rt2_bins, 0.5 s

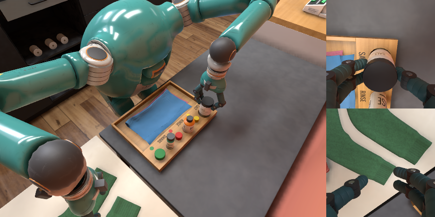R 422 -484 141, 0 -1 -100, -78 62 -1, 38, tips 0 -28 145, 12 27 146, -12 27 146. L 419 2 86, 0 0 -100, 100 -2 0, 37, tips 0 28 145, 12 -27 146, -12 -26 146. Base. Camera 613 -461 654, -41 46 -79, 74 68 1

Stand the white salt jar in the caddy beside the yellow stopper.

0 128 128 128 128 128 128 177 128 128 128 128 128 128 128 128 128 128 128 111 128 128 128 209 128 128 128 128 128 128 128 128 128 128 128 128
